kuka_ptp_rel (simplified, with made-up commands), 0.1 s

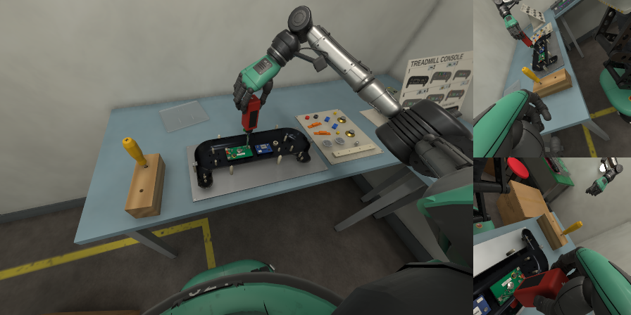R joints 69 43 -48 80 102 -92 -80, 530 -182 205, 18 8 -98, -33 94 2, 34, tips 25 23 124, 20 73 126, 3 71 126, -13 63 121, -28 68 109. L joints 43 108 -45 98 141 -78 -87, 341 460 223, -1 0 -100, -26 97 0, 16, tips 17 -25 107, 17 -68 108, 6 -43 74, -10 -41 66, -21 -39 59. Torso joints 274. Base. Head -15 47. Camera 116 -20 515, 59 -18 -79, -25 -97 2

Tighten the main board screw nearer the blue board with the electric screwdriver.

R: GRIP(19.6)
L: GRIP(15.3)
